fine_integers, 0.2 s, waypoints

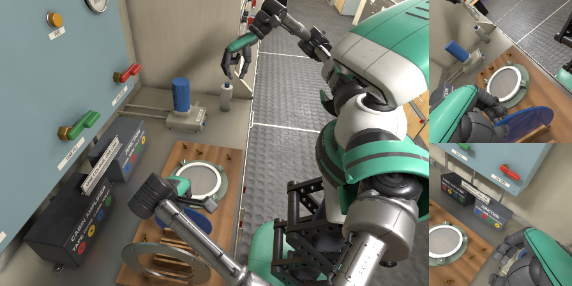R 417 -176 318, -6 24 -97, 97 26 0, 20, tips 15 29 125, 24 64 125, 6 64 126, -10 41 66, -22 39 59. L 469 265 157, 0 0 -100, -6 100 0, 0, tips 15 -40 124, 25 -52 124, 6 -52 125, -10 -40 61, -21 -40 55. Base. Camera 325 604 722, 14 -72 -68, -97 -23 4
41746,-17557,31800,-17917,-23280,-2236,1993,1506,2942,12455,2378,6440,12539,630,6429,12555,-1003,4051,6583,-2153,3926,5930,46881,26533,15740,874,-31365,-38,0,1530,-3973,12351,2486,-5218,12445,570,-5221,12472,-958,-3994,6108,-2095,-3982,5507,0,0,0

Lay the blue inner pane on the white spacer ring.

41740,-17547,31801,-17917,-23281,-2234,1980,1529,2910,12397,2382,6455,12543,680,6414,12477,-998,4056,6561,-2127,3928,5933,46903,26537,17804,875,-31366,-53,0,2095,-7873,9991,1857,-3419,11459,414,-3258,11203,-962,-3998,5897,-2087,-3985,5359,-1,7,2
